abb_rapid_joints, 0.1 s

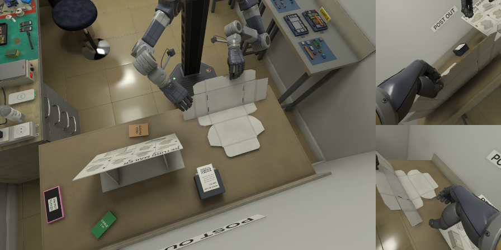R joints 42 81 -35 58 78 -95 -21, 600 -297 239, -4 22 -97, 83 55 9, 60, tips 15 9 125, 21 84 126, 4 84 125, -13 85 122, -28 87 109. L joints 20 49 -69 119 -4 -85 49, 503 1 158, 54 -8 -84, -81 21 -54, 0, tips 17 -42 122, 21 -55 126, 3 -52 124, -13 -49 122, -27 -49 108. Torso joints 528. Base. Camera 986 -416 983, -33 13 -94, 29 96 3
T_ROB_R: MoveAbsJ [41.5,81.0,-35.1,58.0,77.8,-95.4,-21.3], vmax, fine, tool0;
T_ROB_R: g_MoveTo 60.3;
T_ROB_R: Set_thumb [14.7,8.9,124.7];
T_ROB_R: Set_index [21.0,84.3,125.5];
T_ROB_R: Set_middle [4.1,84.3,125.4];
T_ROB_R: Set_ring [-12.8,84.6,121.6];
T_ROB_R: Set_little [-27.8,86.8,109.3];
T_ROB_L: MoveAbsJ [19.7,48.8,-69.1,118.6,-4.3,-84.6,48.5], vmax, fine, tool0;
T_ROB_L: g_MoveTo 0.0;
T_ROB_L: Set_thumb [17.3,-41.8,121.5];
T_ROB_L: Set_index [21.2,-55.0,125.8];
T_ROB_L: Set_middle [3.2,-51.8,124.0];
T_ROB_L: Set_ring [-12.9,-48.6,121.7];
T_ROB_L: Set_little [-26.8,-48.8,108.4];
Set_torso [528.3];
Set_base [0.0,0.0,0.0];

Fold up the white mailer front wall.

T_ROB_R: MoveAbsJ [41.6,81.0,-35.0,58.1,77.8,-95.5,-21.2], vmax, fine, tool0;
T_ROB_R: g_MoveTo 60.7;
T_ROB_R: Set_thumb [14.8,8.4,124.4];
T_ROB_R: Set_index [21.0,83.9,125.4];
T_ROB_R: Set_ring [-13.1,84.8,121.6];
T_ROB_R: Set_little [-27.4,86.6,109.5];
T_ROB_L: MoveAbsJ [18.9,47.8,-66.9,115.7,2.6,-87.1,47.2], vmax, fine, tool0;
T_ROB_L: g_MoveTo 0.3;
T_ROB_L: Set_thumb [19.4,-69.6,106.3];
T_ROB_L: Set_index [19.3,-33.3,115.6];
T_ROB_L: Set_middle [4.3,-43.3,119.9];
T_ROB_L: Set_ring [-12.0,-44.7,120.2];
T_ROB_L: Set_little [-26.5,-49.1,109.1];
Set_base [0.2,0.1,0.0];
